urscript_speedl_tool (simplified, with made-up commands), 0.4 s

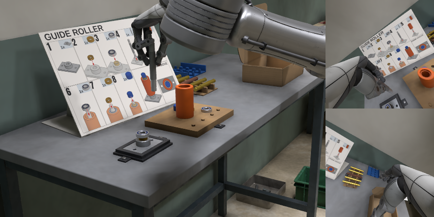R 284 121 1504, 0 100 0, -57 0 82, 104, tips 9 -10 133, 25 112 135, 7 113 135, -11 113 131. L -32 236 1113, -5 100 3, 84 5 -55, 6, tips 17 -38 134, 26 -58 135, 7 -63 135, -11 -46 60. Camera 446, -1 31 95, 100 4 0

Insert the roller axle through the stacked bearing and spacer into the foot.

right: speedl(in_tool([0.001, 0.000, 0.000, 0.00, 0.00, 0.00]), a=5)
right: rq_move(0)
right: set_thumb([0.000, 0.000, 0.000])
right: set_index([0.000, 0.000, 0.000])
right: set_middle([0.000, 0.000, 0.000])
right: set_ring([0.000, 0.000, 0.000])
left: speedl(in_tool([-0.151, 0.032, 0.125, 0.00, 0.00, 0.00]), a=5)
left: rq_move(255)
left: set_thumb([0.000, 0.000, 0.002])
left: set_index([0.000, 0.000, 0.000])
left: set_middle([0.000, 0.000, 0.000])
left: set_ring([0.000, 0.000, 0.000])
